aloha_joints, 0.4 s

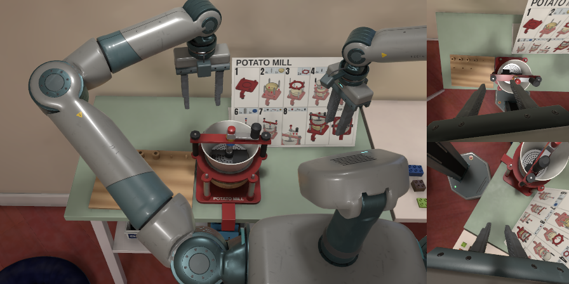R joints 140 22 -127 111 -50 66 129, 512 -102 269, 0 0 -100, 90 43 0, 40. L joints 127 47 -102 108 118 -97 71, 524 259 328, 0 0 -100, 20 -98 0, 70. Torso joints 614. Base. Camera -299 214 1131, 65 1 -76, 3 -100 1
[2.218, 0.822, -1.788, 1.885, 2.057, -1.686, 1.242, 0.55, 2.435, 0.389, -2.215, 1.941, -0.866, 1.154, 2.257, 0.31, 0.614, 0.000, 0.000, 0.000]

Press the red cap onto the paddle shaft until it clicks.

[2.174, 0.777, -1.741, 1.898, 2.052, -1.675, 1.062, 0.50, 2.435, 0.389, -2.215, 1.941, -0.866, 1.154, 2.257, 0.31, 0.614, 0.000, 0.000, 0.000]
